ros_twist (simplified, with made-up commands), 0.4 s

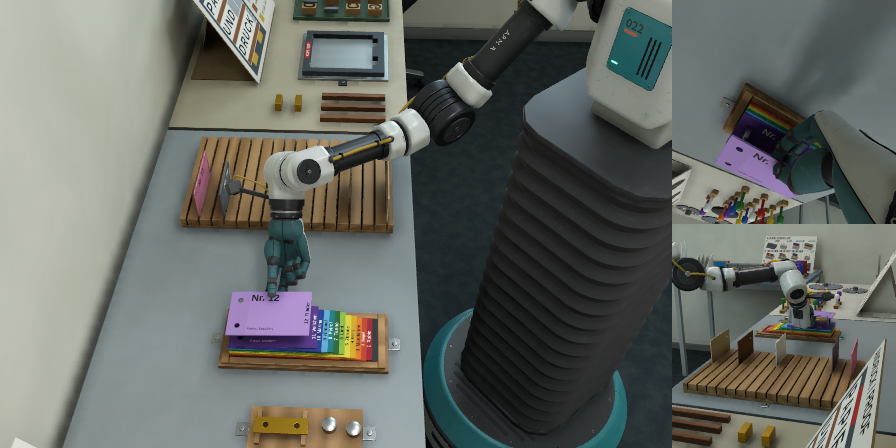R 632 -224 891, 68 71 -17, -17 -6 -98, 0, tips 15 41 124, 24 54 125, 6 54 125, -10 43 56, -22 42 51. Base. Camera 976 411 1853, -41 -54 -74, -79 61 0

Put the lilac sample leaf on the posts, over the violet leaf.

twist: {linear: {x: 0.000, y: 0.002, z: -0.030}, angular: {x: 0.00, y: 0.00, z: 0.00}}
gripper: {position: 0.000}
thumb: {thumb_x: 0.000, thumb_y: 0.000, thumb_z: 0.000}
index: {index_x: 0.000, index_y: 0.000, index_z: 0.000}
middle: {middle_x: 0.000, middle_y: 0.000, middle_z: 0.000}
ring: {ring_x: 0.000, ring_y: 0.000, ring_z: 0.000}
little: {little_x: 0.000, little_y: 0.000, little_z: 0.000}
cmd_vel: {linear: {x: 0.000, y: 0.000}, angular: {z: 0.000}}
